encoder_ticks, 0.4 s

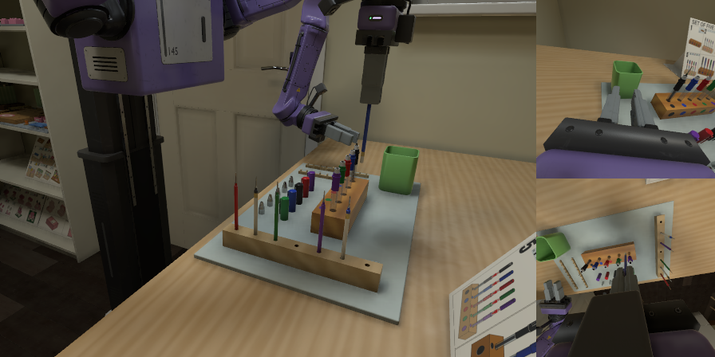R joints 120 26 59 81 -32 -95 76, 565 -135 258, 0 -1 -100, -5 -100 1, 5. L joints 114 7 6 127 -52 106 134, 494 165 109, 93 -29 -21, -30 -96 0, 23. Torso joints 756. Base. Camera 630 -701 333, -36 86 -37, 92 39 2
3417,2341,2716,2971,1688,965,2916,5,3345,2130,2121,3498,1455,3255,3570,23,756,0,0,2048

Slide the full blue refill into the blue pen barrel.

3419,2212,2746,2966,1716,995,3016,0,3345,2130,2120,3498,1454,3255,3570,23,756,0,0,2048
